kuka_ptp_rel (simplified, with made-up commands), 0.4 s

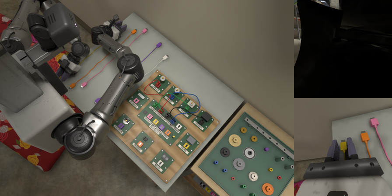R joints 81 -17 -113 71 21 -77 -71, 569 218 24, 90 7 -42, 8 -100 0, 25. L joints 77 51 -116 137 124 -75 77, 143 184 23, -90 -9 -42, 10 -100 0, 25. Torso joints 225. Base. Camera 106 -503 1185, 24 25 -94, 75 -66 1

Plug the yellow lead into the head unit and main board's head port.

R: PTP_REL {A1 -0.06, A2 0.01, A3 -0.07, A4 0.02, A5 -0.07, A6 -0.02, A7 0.08}
R: GRIP(0.0)
L: PTP_REL {A1 -0.08, A2 -0.05, A3 -0.01, A4 0.00, A5 -0.06, A6 0.08, A7 0.01}
L: GRIP(0.0)
